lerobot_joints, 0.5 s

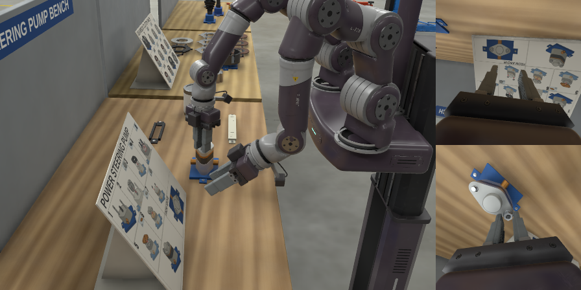R joints -23 36 23 87 0 34 -27, 456 -17 109, 1 0 -100, -77 64 0, 22. L joints 25 9 49 124 -34 -51 -1, 413 247 149, 75 -13 -65, 17 99 0, 45. Torso joints 865. Base. Camera 394 1160 729, 1 -89 -46, -100 -3 2
{"right_j1.pos": -23.3, "right_j2.pos": 35.9, "right_j3.pos": 22.6, "right_j4.pos": 87.0, "right_j5.pos": 0.2, "right_j6.pos": 34.0, "right_j7.pos": -27.2, "right_grip.pos": 24, "left_j1.pos": 25.1, "left_j2.pos": 9.3, "left_j3.pos": 48.7, "left_j4.pos": 124.1, "left_j5.pos": -34.0, "left_j6.pos": -51.3, "left_j7.pos": -1.4, "left_grip.pos": 48, "t1.pos": 865.5, "forward.pos": 0.0, "left.pos": 0.0, "turn_left.pos": 0.0}

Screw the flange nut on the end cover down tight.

{"right_j1.pos": -23.7, "right_j2.pos": 34.9, "right_j3.pos": 23.4, "right_j4.pos": 87.7, "right_j5.pos": 0.5, "right_j6.pos": 33.7, "right_j7.pos": -89.9, "right_grip.pos": 24, "left_j1.pos": 25.0, "left_j2.pos": 9.4, "left_j3.pos": 48.7, "left_j4.pos": 124.0, "left_j5.pos": -34.0, "left_j6.pos": -51.3, "left_j7.pos": -1.4, "left_grip.pos": 48, "t1.pos": 865.5, "forward.pos": 0.0, "left.pos": -0.1, "turn_left.pos": 0.0}
